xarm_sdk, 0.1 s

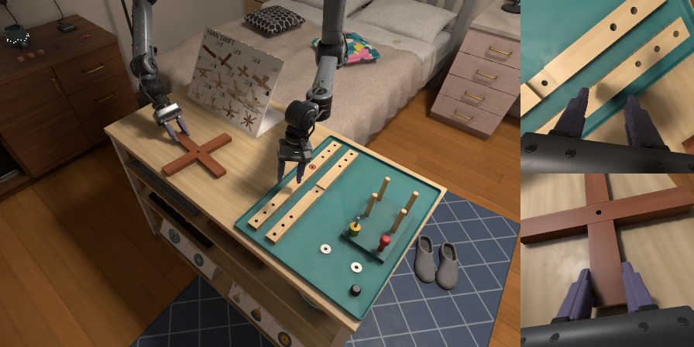R 428 -92 21, 10 74 -67, 99 -13 0, 39. L 379 378 82, 23 7 -97, 66 -75 10, 48. Base. Camera 948 739 825, -52 -44 -74, -64 76 0
right.set_servo_cartesian([428.2, -91.6, 20.5, -179.8, -48.0, 82.2])
right.set_gripper_position(357)
left.set_servo_cartesian([379.1, 377.9, 82.2, 173.8, -12.7, 42.6])
left.set_gripper_position(436)
base.move(0.0, 0.0, 0.0)

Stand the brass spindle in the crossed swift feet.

right.set_servo_cartesian([428.2, -91.6, 20.5, -179.7, -48.0, 82.2])
right.set_gripper_position(267)
left.set_servo_cartesian([381.0, 432.4, 94.4, 175.3, -9.3, 50.9])
base.move(0.0, -0.2, 0.0)
